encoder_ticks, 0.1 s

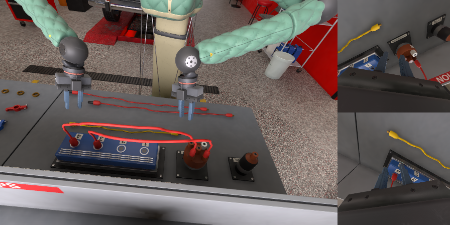R joints 78 35 -102 96 54 -66 20, 861 -126 159, 39 -4 -92, -72 61 -34, 32. L joints 80 53 -104 109 53 -73 43, 766 308 176, 32 20 -93, 35 88 31, 31. Torso joints 884. Base. Camera 1222 322 642, -68 -13 -72, -28 96 10
2941,2450,888,3138,2659,1298,2281,32,2957,2651,865,3294,2646,1214,2536,31,884,0,0,2048

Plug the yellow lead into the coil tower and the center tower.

2961,2440,858,3128,2702,1262,2191,32,2968,2624,844,3280,2692,1173,2461,31,886,0,0,2048
